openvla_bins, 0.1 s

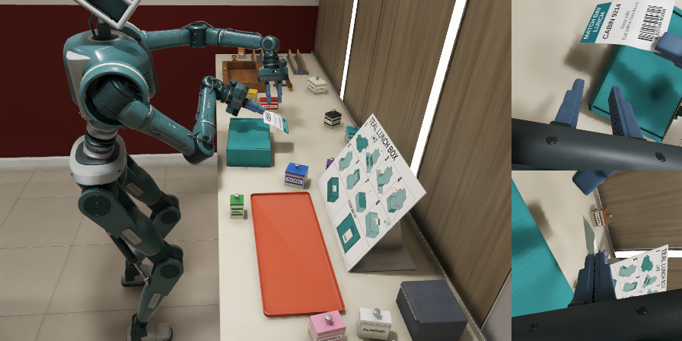R 21 -222 1557, 91 39 13, 40 -74 -55, 0. L 72 -271 1626, 8 98 17, -97 11 -20, 31. Base. Camera 1678, 2 -83 -56

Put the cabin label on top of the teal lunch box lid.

128 128 128 128 128 128 0 128 128 128 128 128 128 72 120 141 123
